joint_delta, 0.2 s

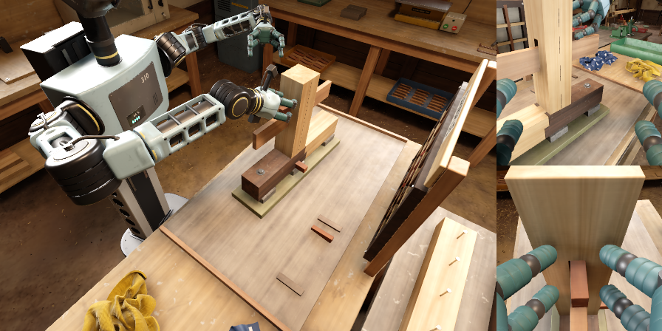R joints 111 29 -98 95 -69 31 -93, 535 99 350, 34 80 -50, 92 -39 1, 31, tips 18 -24 131, 19 23 131, -19 25 131, -19 -25 131. L joints 136 115 -115 101 -26 82 -156, 378 387 349, 40 -91 -13, -91 -41 3, 95, tips 19 56 131, 19 -55 131, -19 -55 131, -19 55 131. Torso joints 667. Base. Camera 688 -521 807, -26 61 -75, 92 38 0

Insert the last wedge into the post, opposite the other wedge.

R514530520516520530490501t500499500i500501500m500499500r500500500 L500500500501500500501501t500500500i500500500m500499500r500500500 B500500500
